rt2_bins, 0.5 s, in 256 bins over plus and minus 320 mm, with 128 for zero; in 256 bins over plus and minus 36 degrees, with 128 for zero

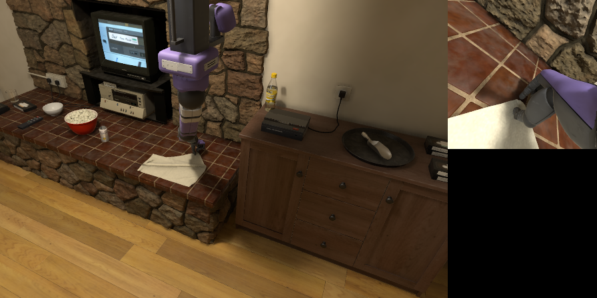R 507 292 18, -3 0 -100, 100 -3 -3, 7, tips 15 29 122, 15 66 122, 6 37 87, -9 31 79, -18 32 70. Base. Camera -991 -626 1241, 75 35 -56, 45 -89 3

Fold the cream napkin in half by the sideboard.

0 128 128 127 128 128 128 235 128 128 128 128 128 128 128 128 128 128 128 128 128 128 128 128 128 128
